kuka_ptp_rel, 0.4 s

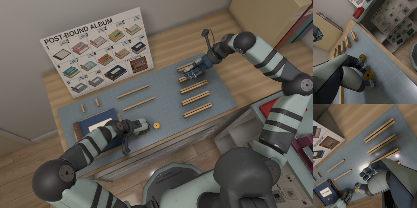R joints 122 52 76 89 69 -44 45, 508 -172 188, -2 96 -28, 16 -28 -95, 17, tips 13 24 104, 17 54 105, 3 54 105, -11 55 102. L joints 142 24 20 126 -6 -16 -80, 388 79 31, 0 1 -100, -11 99 1, 23, tips 13 -22 105, 20 -58 105, 5 -57 105, -8 -34 55. Torso joints 637. Base. Camera 154 119 952, 33 -15 -93, -40 -92 1

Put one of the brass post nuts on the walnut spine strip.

L: GRIP(3.8)
L: SET_thumb({thumb_x 1.0, thumb_y -4.9, thumb_z -1.2})
L: SET_index({index_x 0.0, index_y 3.3, index_z -0.9})
L: SET_middle({middle_x 0.0, middle_y 3.6, middle_z -2.0})
L: SET_ring({ring_x 0.0, ring_y 0.1, ring_z -4.4})
